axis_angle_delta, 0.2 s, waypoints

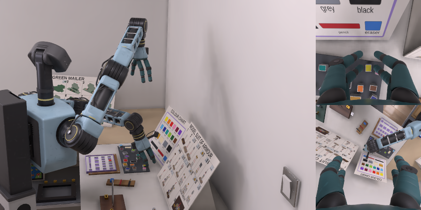R 472 -33 464, 0 0 -100, 0 100 0, 112, tips 19 -66 131, 19 66 131, -19 66 131, -19 -66 131. L 544 -35 36, 33 -13 -93, -36 -93 0, 23, tips 19 20 131, 19 -20 131, -19 -19 131, -19 19 131. Base. Camera -627 -1516 931, 60 73 -31, 78 -63 2

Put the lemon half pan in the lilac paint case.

right position: 0.0 0.0 0.0; rotation: 0.31 -0.95 0.04 0.1; thumb: 0.0 0.0 0.0; index: 0.0 0.0 0.0; middle: 0.0 0.0 0.0; ring: 0.0 0.0 0.0
left position: 0.1 -0.1 -1.1; rotation: 0.37 -0.19 -0.91 0.6; gripper: 1.2; thumb: 0.0 -0.5 0.0; index: 0.0 0.5 0.0; middle: 0.0 0.4 0.0; ring: 0.0 -0.4 0.0
base: 0.0 0.0 0.0
